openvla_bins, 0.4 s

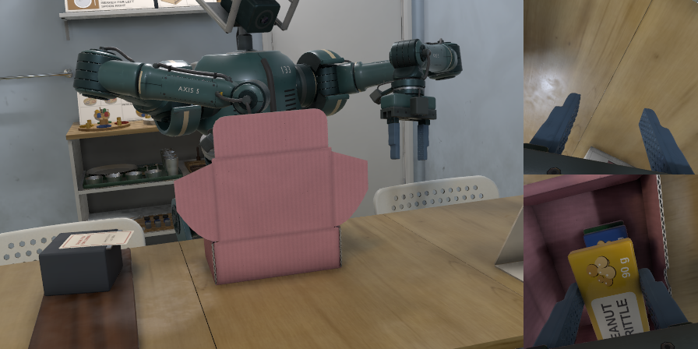R -5 66 1112, 6 97 21, -21 -20 96, 54. L 307 -43 1245, 0 100 -4, 91 2 42, 60. Base. Camera 398, -6 -98 -21

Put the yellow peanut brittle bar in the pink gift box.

129 137 129 128 128 128 103 128 128 128 128 128 128 139 128 128 128
